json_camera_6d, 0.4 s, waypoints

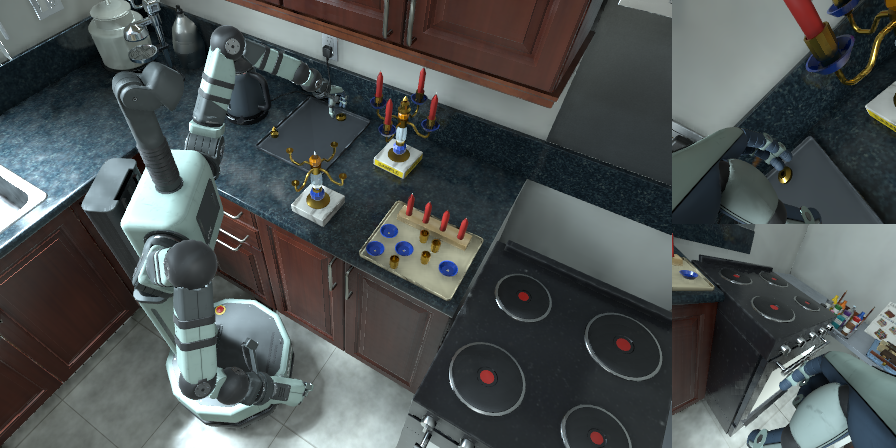R -90 368 1080, 11 25 96, 97 19 -16, 32, tips 13 9 104, 12 70 105, 5 37 62, -9 34 55. L 7 -395 1622, 14 64 75, -51 70 -50, 51, tips 12 -7 105, 20 -71 106, 5 -71 106, -8 -33 56. Base. Camera 1212, -1 -62 -78
{"right": {"position": [-0.090, 0.368, 1.080], "rotation": [0.218, -0.950, 0.222, 0.970, 0.185, -0.160], "gripper": 0.032, "thumb": [0.013, 0.009, 0.104], "index": [0.012, 0.070, 0.105], "middle": [0.005, 0.037, 0.062], "ring": [-0.009, 0.034, 0.055]}, "left": {"position": [0.007, -0.395, 1.622], "rotation": [0.850, 0.310, -0.426, -0.507, 0.700, -0.503], "gripper": 0.051, "thumb": [0.012, -0.007, 0.105], "index": [0.020, -0.071, 0.106], "middle": [0.005, -0.071, 0.106], "ring": [-0.008, -0.033, 0.056]}, "base": [0.000, 0.000, 0.000]}

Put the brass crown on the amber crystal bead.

{"right": {"position": [-0.090, 0.369, 1.080], "rotation": [0.219, -0.950, 0.221, 0.969, 0.186, -0.160], "gripper": 0.032, "thumb": [0.013, 0.009, 0.104], "index": [0.013, 0.070, 0.105], "middle": [0.005, 0.037, 0.062], "ring": [-0.009, 0.034, 0.055]}, "left": {"position": [0.010, -0.440, 1.744], "rotation": [0.551, 0.589, -0.591, -0.831, 0.455, -0.321], "gripper": 0.052, "thumb": [0.012, -0.007, 0.105], "index": [0.020, -0.071, 0.106], "middle": [0.005, -0.071, 0.106], "ring": [-0.008, -0.033, 0.056]}, "base": [0.000, 0.000, -0.001]}
